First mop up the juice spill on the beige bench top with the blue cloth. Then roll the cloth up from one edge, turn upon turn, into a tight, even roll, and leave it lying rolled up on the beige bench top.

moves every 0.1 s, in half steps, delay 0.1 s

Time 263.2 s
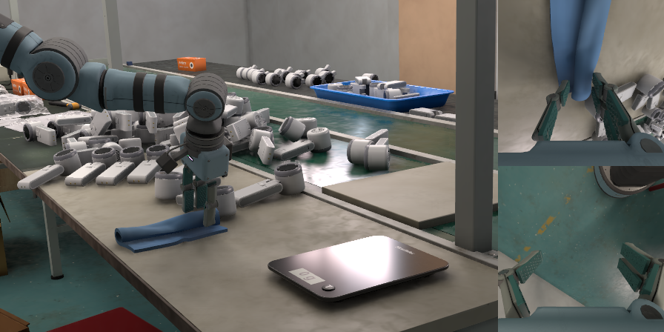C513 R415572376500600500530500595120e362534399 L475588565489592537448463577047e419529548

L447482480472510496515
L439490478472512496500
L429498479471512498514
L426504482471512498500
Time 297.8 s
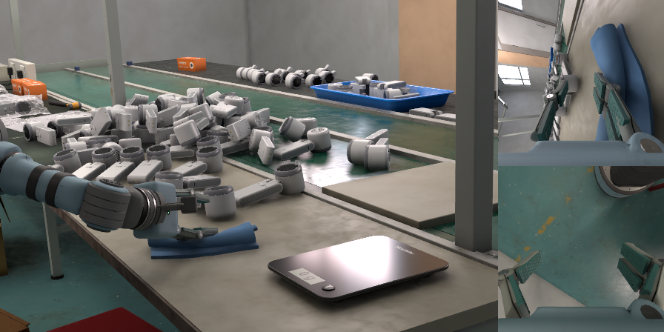C513 R414572376500600500530500595120e362534399 L477587547553534578501592460045e396545522

L501490453
L501492457
L501494473
L500498488
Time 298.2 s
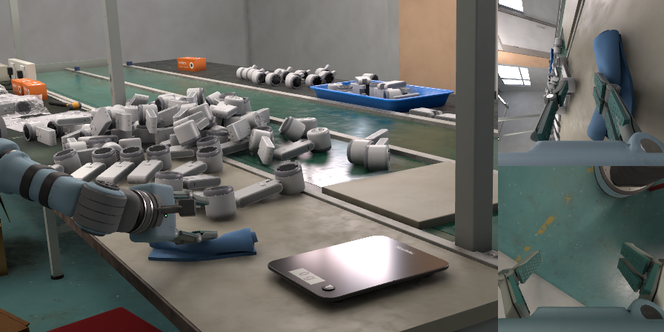C513 R414572376500600500530500595120e362534399 L477586538553534578501592460045e398542517

hold
hold
hold
L501500494
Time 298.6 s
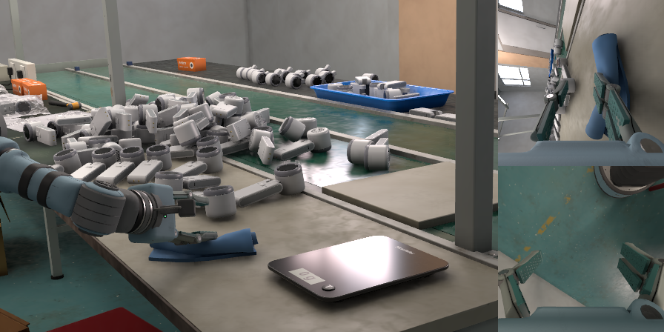C513 R414572376500600500530500595120e362534399 L477586537553534578501592460045e398542517

L501500487
L499500481
L500500479
L500500479
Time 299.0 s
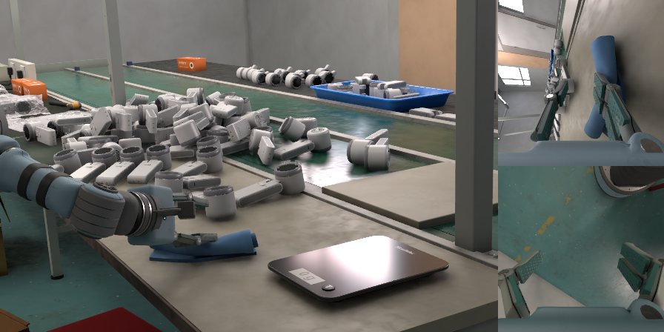C513 R414572376500600500530500595120e362534399 L477586534553534578501592460045e399540514

L501500482
L500500488
hold
hold
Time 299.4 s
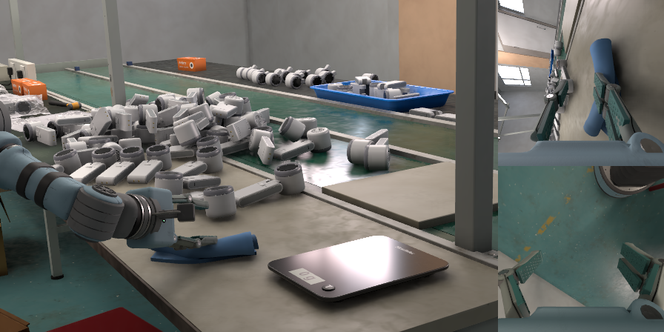C513 R414572376500600500530500595120e362534399 L477585531553534578501592460045e401538513

hold
L499500493500502500500
L497500485
L496500482500504500500
L496500486
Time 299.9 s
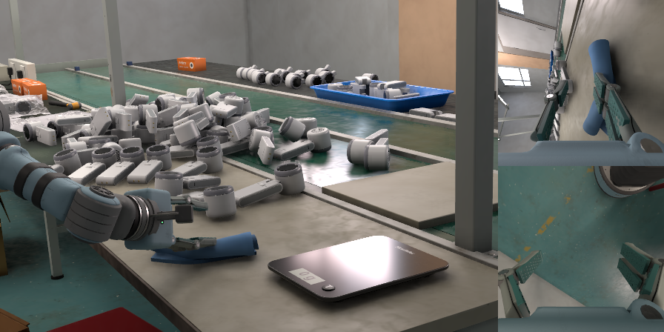C513 R414572376500600500530500595120e362534399 L477585529554534577500592460045e400538512

hold
L499500497
hold
hold
hold
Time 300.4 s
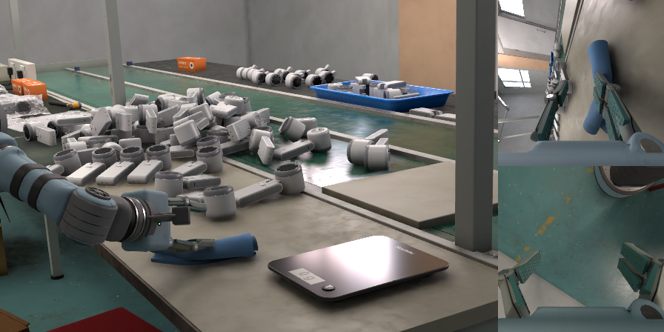C513 R414572376500600500530500595120e362534399 L477585528554534577500592460045e400538511

L499502493
L497500485502498501500
L496500479
L497498480499498502504
L498498483495496504500
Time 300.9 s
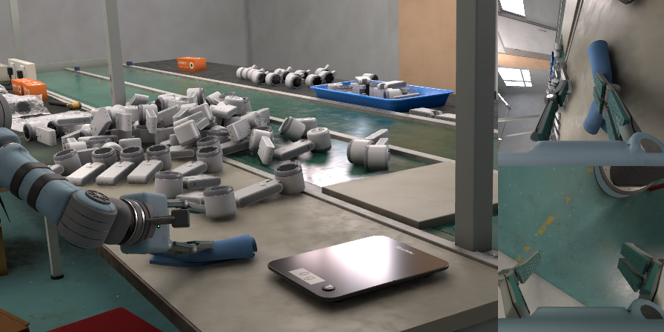C513 R414572376500600500530500595120e362534399 L476586524553533578500592461045e403534508

L499496486494496506500
L500498491495496504500
L502500497498498503500
hold
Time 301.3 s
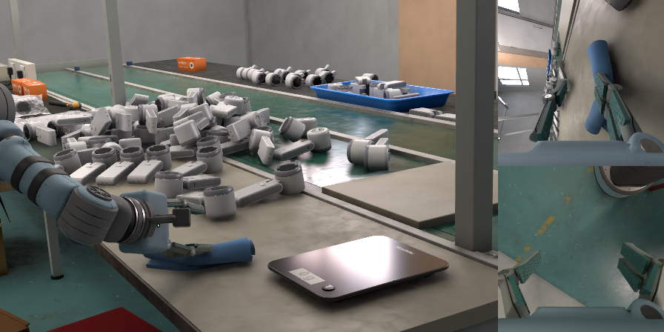C513 R414572376500600500530500595120e362534399 L476585522551537578498591458048e406531507

L500500500
hold
hold
hold
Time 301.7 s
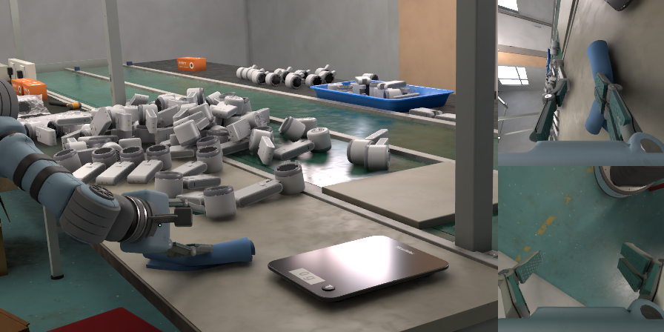C513 R414572376500600500530500595120e362534399 L476585522550537578497591458048e406531507

L501496498499498502500
L503492495497498505500
L502490492495496504500
L500492491495496504503
L500492491495498504500
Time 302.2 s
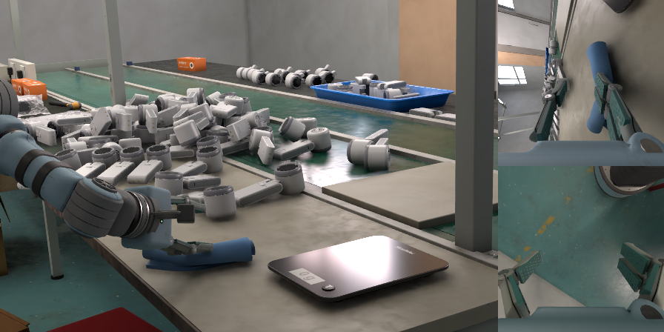C513 R414572376500600500530500595120e362534399 L477583521547541578496590456049e407530506

L503494490497500505500
L501496494498500503500
hold
L500500500
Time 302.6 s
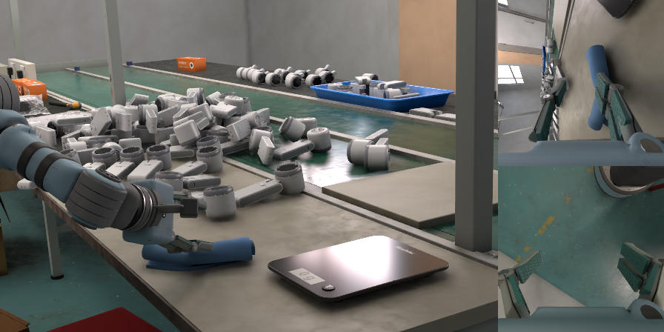C513 R414572376500600500530500595120e362534399 L477583520546543578493589454052e407530506

hold
hold
hold
hold
L503490502487492502500
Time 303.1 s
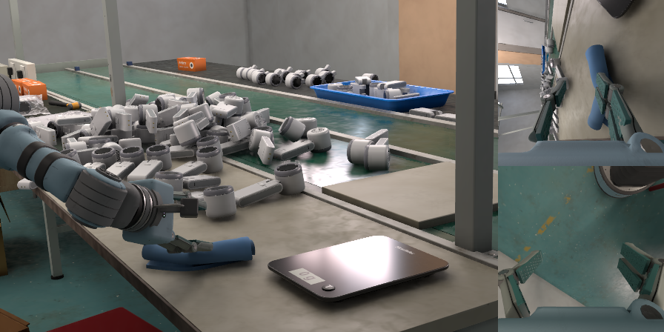C513 R414572376500600500530500595120e362534399 L477583520546544577493588454052e407529506

L507482504474486506500
L510478503467484509500
L508478502467484509503
L502486505467482509500
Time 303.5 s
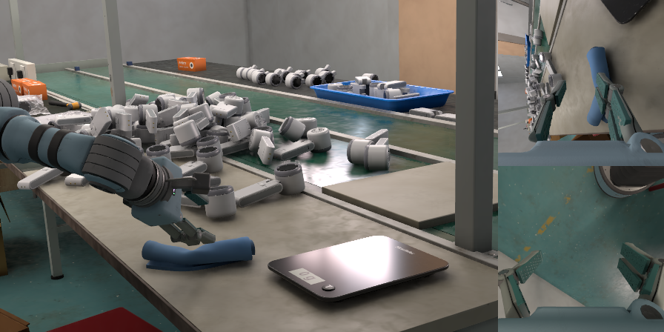C513 R414572376500600500530500595120e362534399 L479579520536561571495577436052e407531508

L494496506467482509500
L491502509468484508500
L491504509468484508500
L491504509467484509500
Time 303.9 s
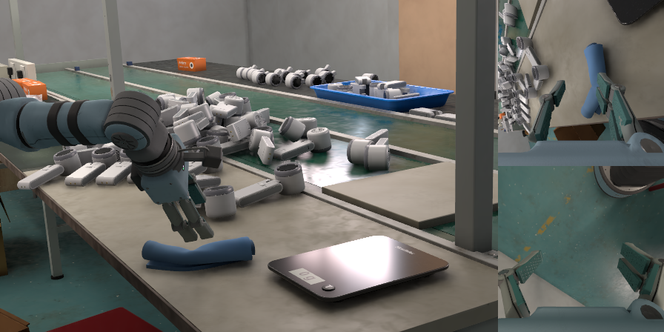C513 R414572376500600500530500595120e362534399 L477579521524578558499560420055e408533513

L491502509469482510503
L489504508469482510500
L489504508467482509500
L489504508467484509500
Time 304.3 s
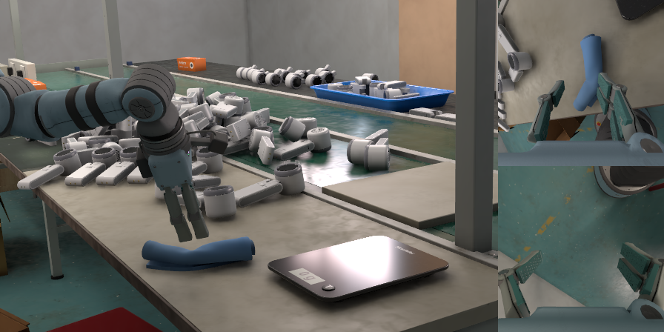C513 R414572376500600500530500595120e362534399 L475579523512592538507537407058e412533520

L488504509467484509500
L488506509467484509500
L488506509466482511503
L488506509466482511500
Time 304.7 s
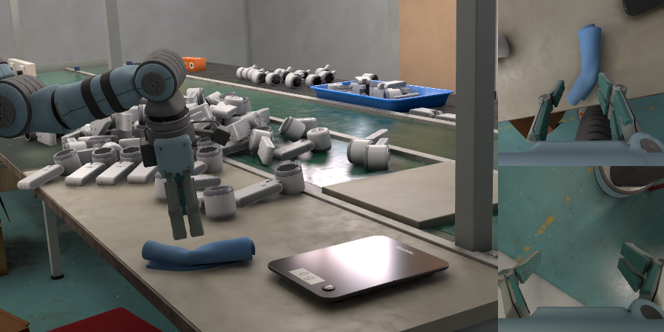C513 R414572376500600500530500595120e362534399 L472580524502599516516515403060e414534529

L488504509467482509500
L488506509467482509500
L488506509467484509500
L488508509466484511500
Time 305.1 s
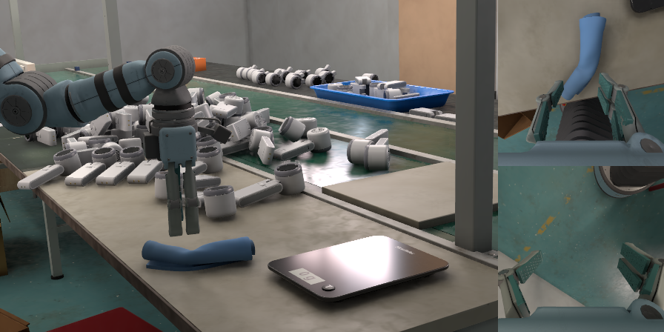C513 R414572376500600500530500595120e362534399 L470581525497600496526497403061e415535541

L489506508469476510500
L493504505483444514500
L496502503499410518500
L499500502506390522500
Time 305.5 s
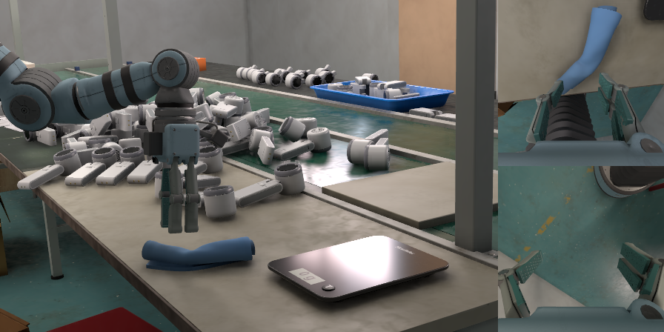C513 R414572376500600500530500595120e362534399 L469582526493598481568490427060e414535548

L500500500508388523500
L500500500508388523500
L500500500509390521500
L499500502511388522500
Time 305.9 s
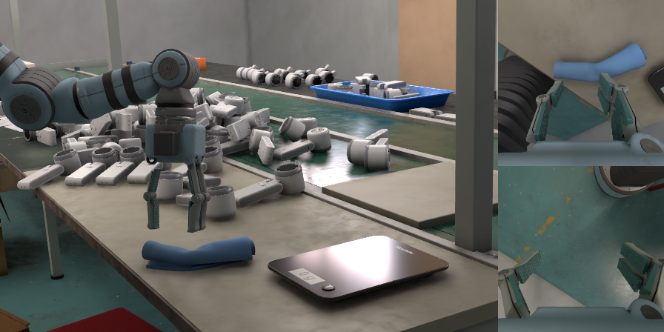C513 R414572376500600500530500595120e362534399 L469582526493598481600506498060e414535548

L500500500508390523500
L500500500508388523500
L500500500508388523500
L500500500508388523500
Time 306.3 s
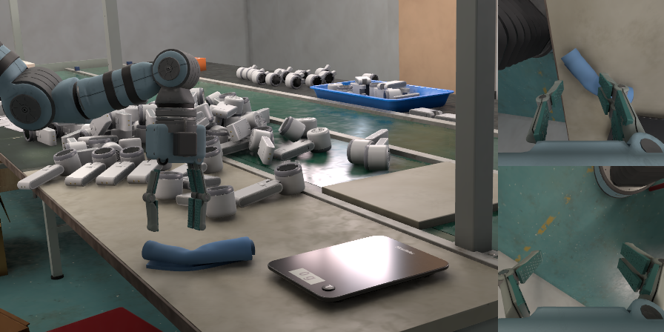C513 R414572376500600500530500595120e362534399 L469582526493598481575518563060e414534548

L500500500507398520500
L499500502507434513500
hold
hold
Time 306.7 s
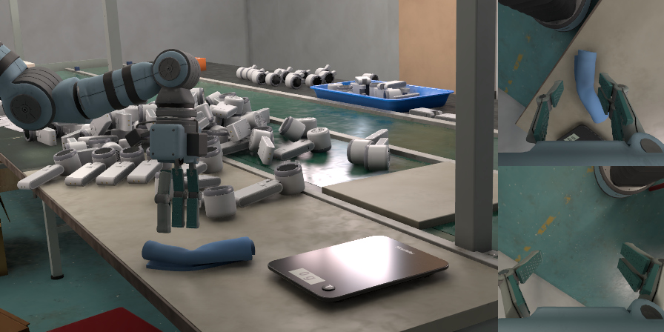C513 R414572376500600500530500595120e362534399 L469582527492598481535520592060e414534548

hold
L508512511485500506497
L512526520471500511500
L508536514468500512496
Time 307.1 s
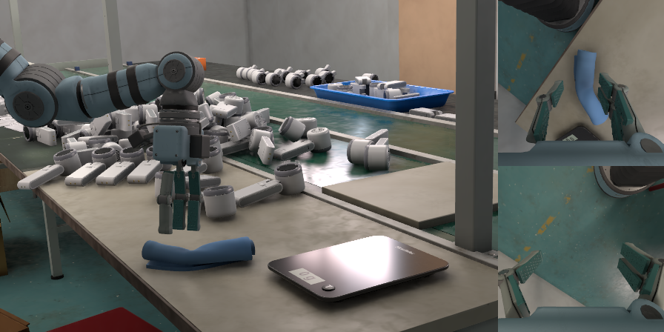C513 R414572376500600500530500595120e362534399 L470586529487594469533533588056e417531550

L500540500475498509493
L496534491486498504500
L496524491496500500487
L499512493
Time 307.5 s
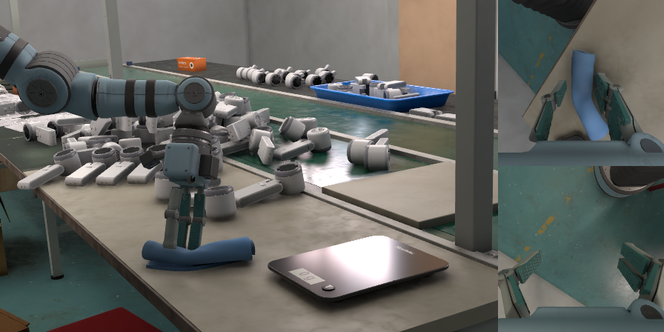C513 R414572376500600500530500595120e362534399 L470592527484591461532542585037e420529551

L499508497
hold
hold
hold
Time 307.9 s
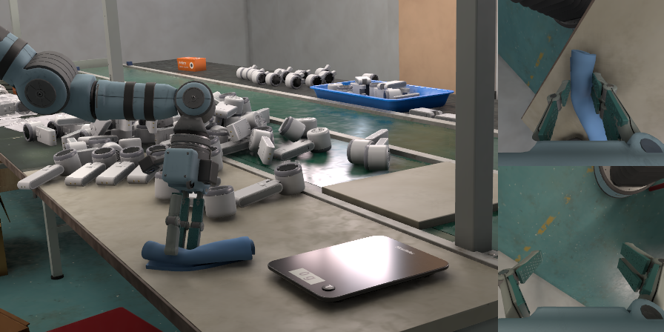C513 R414572376500600500530500595120e362534399 L470593527484591461532542585037e419529550

L500500500498500499490
L500500500498500499490
L500500500500500500490
L500500500500500500496
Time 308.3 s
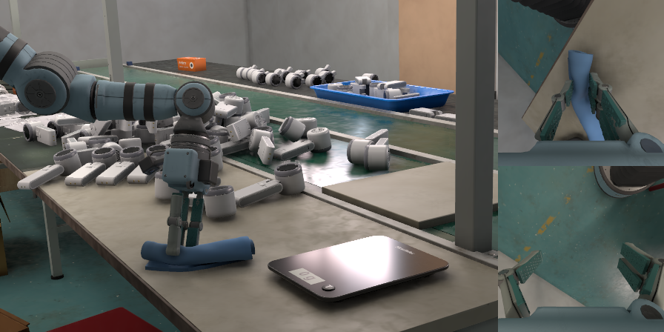C513 R414572376500600500530500595120e362534399 L470593527485591461532542585024e419529551

hold
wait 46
L501498503
L502498508500498500500
L506498517500494500500
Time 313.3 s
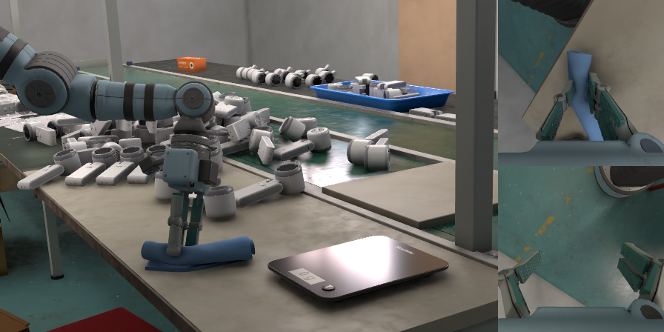C513 R414572376500600500530500595120e362534399 L470593528485591461532542585023e420529551

L511500525500492500500
L517500532500492500500
L518500533501492498500
L522500530503490499500
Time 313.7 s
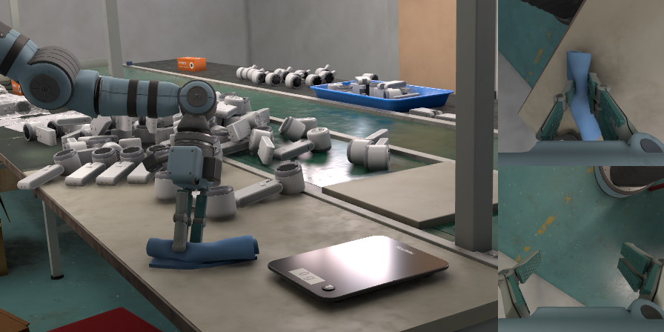C513 R414572376500600500530500595120e362534399 L473592534487591459527543586023e422525553

L525500525502490501500
L516498516
L506498506501498498500
hold
